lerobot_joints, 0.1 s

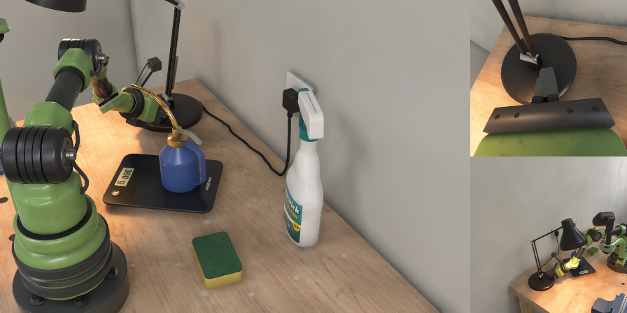R joints -62 80 66 -128 41 -46, 321 405 46, 77 35 -53, 41 -91 0, 0. Camera -44 -638 692, 38 72 -58, 88 -47 0
{"j1.pos": -61.9, "j2.pos": 80.2, "j3.pos": 66.4, "j4.pos": -128.0, "j5.pos": 41.5, "j6.pos": -46.1, "grip.pos": 0}

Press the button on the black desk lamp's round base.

{"j1.pos": -61.8, "j2.pos": 79.6, "j3.pos": 67.0, "j4.pos": -127.9, "j5.pos": 41.4, "j6.pos": -46.2, "grip.pos": 0}
